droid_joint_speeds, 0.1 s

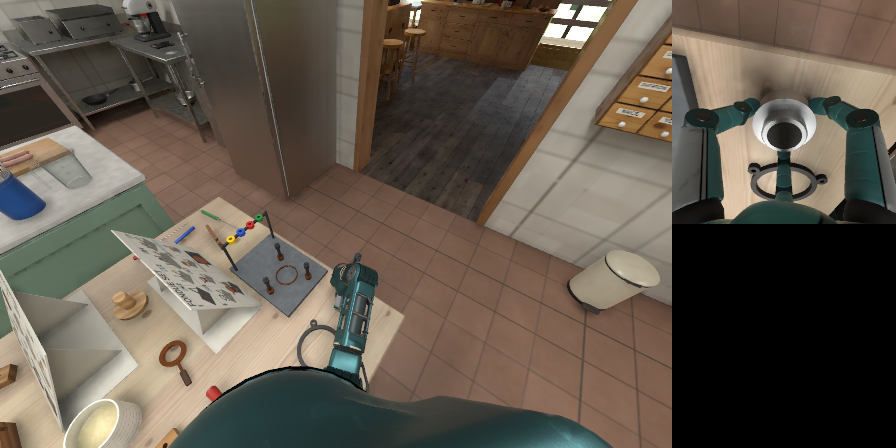R joints 40 11 87 30 -71 129, 430 -229 830, 0 -1 -100, -99 -13 0, 66, tips 0 -40 152, 36 21 152, -36 21 152. Torso joints 751. Base. Head -26 49. Camera 101 -34 1643, 59 -29 -75, -43 -90 0

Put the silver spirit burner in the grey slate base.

[-0.02, 0.08, 0.53, -0.04, -0.57, 0.25, 0.65, 0.000, 0.000, 0.000, 0.000, 0.000, 0.000, 0.000, 0.000, 0.000, 0.000, 0.000, 0.000, 0.00, 0.00, 0.00]
